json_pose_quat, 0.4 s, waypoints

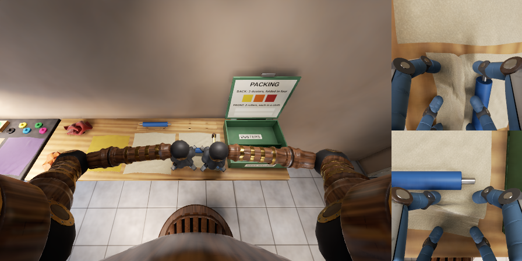R 459 -96 28, 27 0 -96, -69 -70 -19, 85, tips 0 -53 179, 52 0 179, -1 52 179, -53 0 179. L 466 66 29, 27 0 -96, 68 70 19, 86, tips 0 53 179, 52 0 179, 0 -53 179, -53 0 179. Base. Head 0 56. Camera 104 0 873, 56 0 -83, 0 -100 0
{"right": {"position": [0.459, -0.096, 0.028], "rotation": [0.053, -0.914, 0.383, -0.123], "gripper": 0.085, "thumb": [0.000, -0.053, 0.179], "index": [0.052, 0.000, 0.179], "middle": [-0.001, 0.052, 0.179], "ring": [-0.053, 0.000, 0.179]}, "left": {"position": [0.466, 0.066, 0.029], "rotation": [0.124, 0.381, 0.915, 0.051], "gripper": 0.086, "thumb": [0.000, 0.053, 0.179], "index": [0.052, 0.000, 0.179], "middle": [0.000, -0.053, 0.179], "ring": [-0.053, 0.000, 0.179]}, "base": [0.000, 0.000, 0.000], "head": [-0.001, 0.978]}

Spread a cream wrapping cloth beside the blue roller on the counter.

{"right": {"position": [0.465, -0.097, 0.026], "rotation": [0.054, -0.913, 0.382, -0.129], "gripper": 0.087, "middle": [0.001, 0.053, 0.180], "ring": [-0.054, -0.001, 0.179]}, "left": {"position": [0.471, 0.066, 0.026], "rotation": [0.129, 0.381, 0.914, 0.054], "gripper": 0.087, "index": [0.054, 0.001, 0.180], "middle": [-0.001, -0.054, 0.180], "ring": [-0.052, 0.000, 0.179]}}
